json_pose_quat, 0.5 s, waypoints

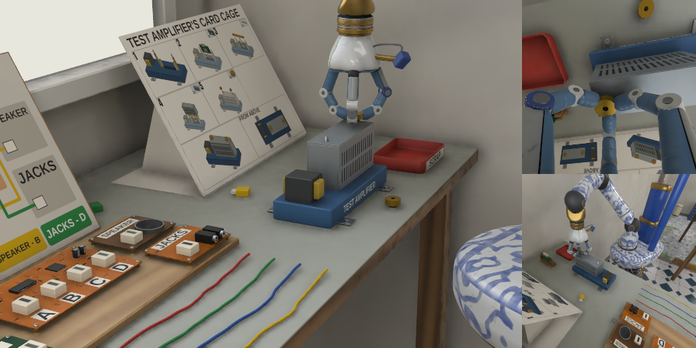R 491 19 114, 1 0 -100, 35 94 0, 18, tips 0 -22 133, 11 8 132, -13 8 131. Camera -461 1105 503, 70 -64 -32, -68 -73 -2
{"arm": {"position": [0.491, 0.019, 0.114], "rotation": [0.004, 0.178, 0.984, -0.001], "gripper": 0.018, "thumb": [0.000, -0.022, 0.133], "index": [0.011, 0.008, 0.132], "middle": [-0.013, 0.008, 0.131]}}

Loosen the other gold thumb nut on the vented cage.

{"arm": {"position": [0.486, 0.017, 0.114], "rotation": [0.003, -0.409, 0.912, -0.004], "gripper": 0.003, "thumb": [0.000, -0.013, 0.128], "index": [0.004, -0.002, 0.125], "middle": [-0.005, 0.002, 0.126]}}
